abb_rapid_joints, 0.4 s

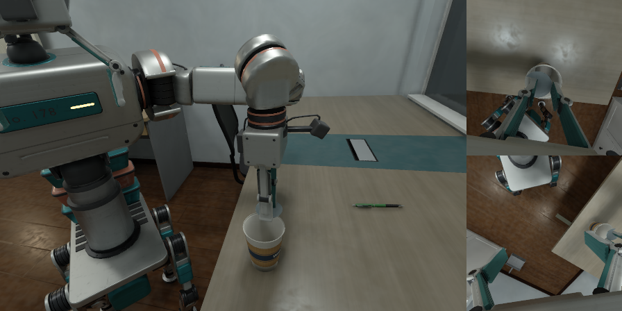R joints 145 3 -88 87 -88 117 -133, 415 54 392, 0 0 -100, 0 100 0, 144. L joints 95 54 -66 108 140 -136 143, 556 332 168, 0 0 -100, 64 -77 0, 29. Torso joints 178. Camera 850 99 485, -77 43 -46, 52 85 -8
T_ROB_R: MoveAbsJ [145.4,3.0,-87.9,87.0,-88.3,117.5,-132.5], vmax, fine, tool0;
T_ROB_R: g_MoveTo 143.9;
T_ROB_L: MoveAbsJ [94.7,54.5,-66.5,108.1,140.3,-135.7,143.2], vmax, fine, tool0;
T_ROB_L: g_MoveTo 29.1;
Set_torso [178.2];

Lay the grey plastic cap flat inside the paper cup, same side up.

T_ROB_R: MoveAbsJ [145.2,3.0,-87.9,87.1,-88.3,117.4,-132.5], vmax, fine, tool0;
T_ROB_L: MoveAbsJ [80.5,55.9,-58.6,112.6,126.5,-126.1,136.5], vmax, fine, tool0;
T_ROB_L: g_MoveTo 21.9;
